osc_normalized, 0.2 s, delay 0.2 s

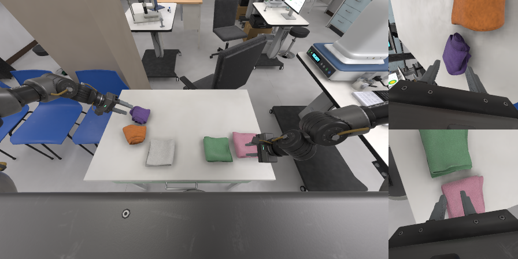R 358 -251 883, 31 31 -90, 94 0 33, 34. L 599 371 882, 19 -63 -75, -7 76 -65, 60. Base. Camera 120 0 1435, 53 0 -85, 0 -100 0

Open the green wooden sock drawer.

[0.000, 0.000, 0.000, 0.000, 0.000, 0.000, 0.39, 0.001, -0.045, 0.011, 0.183, 0.014, -0.036, -0.43, 0.000, 0.000, 0.000]
